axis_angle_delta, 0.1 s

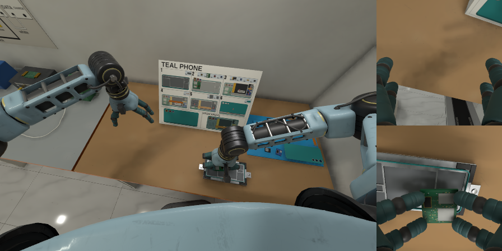R 284 -149 53, -2 4 -100, 15 99 4, 29, tips 19 -23 109, 19 23 109, -19 23 109, -19 -23 109. L 462 161 189, 0 0 -100, 0 -100 0, 112, tips 19 66 131, 19 -66 131, -19 -66 131, -19 66 131. Base. Camera 121 -7 665, 51 -6 -86, -11 -99 0

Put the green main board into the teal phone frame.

right position: -1.3 2.2 -0.3; rotation: 0.14 0.06 -0.99 6.7; gripper: 1.4; thumb: 0.0 0.4 -0.2; index: 0.0 -0.8 -0.4; middle: 0.0 -0.7 -0.4; ring: 0.0 0.7 -0.4
left position: 0.0 0.0 0.0
base: 0.0 0.0 0.0
